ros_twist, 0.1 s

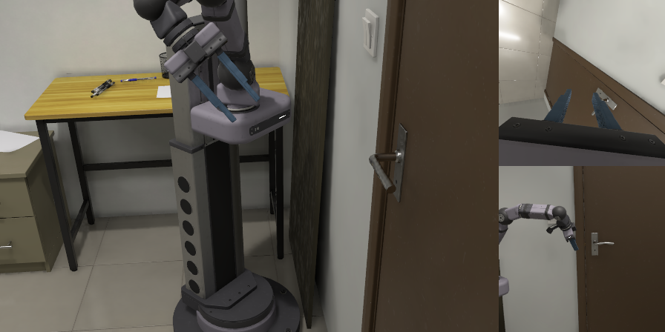R 410 -347 1084, 63 25 -74, 41 69 59, 52. Camera 1132 -1105 1487, -61 65 -46, 74 67 -3

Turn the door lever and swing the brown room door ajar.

twist: {linear: {x: 0.175, y: 0.019, z: -0.039}, angular: {x: 0.35, y: -0.39, z: -0.46}}
gripper: {position: 0.052}
